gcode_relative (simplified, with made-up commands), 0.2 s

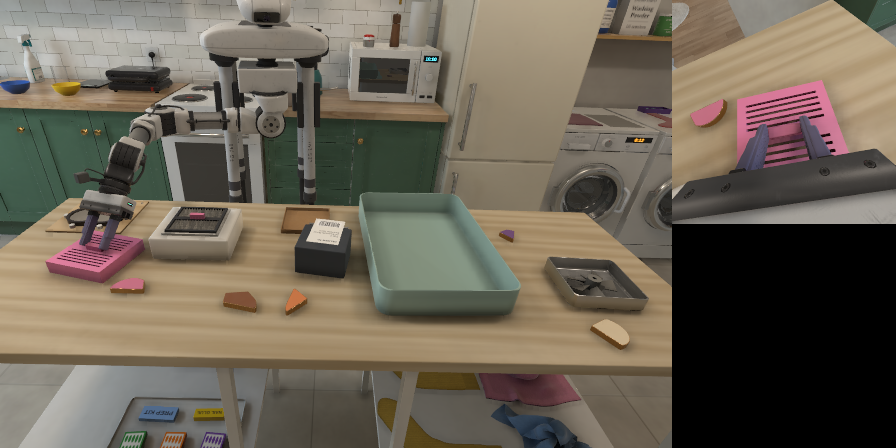R 804 -427 49, 64 -29 -71, -40 -92 1, 43. Base. Camera 1665 -6 567, -85 16 -50, 16 99 3

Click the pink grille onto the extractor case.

G91 G1 X0.0 Y-0.1 Z3.7 A0.0 B0.0 C0.0 S33.1
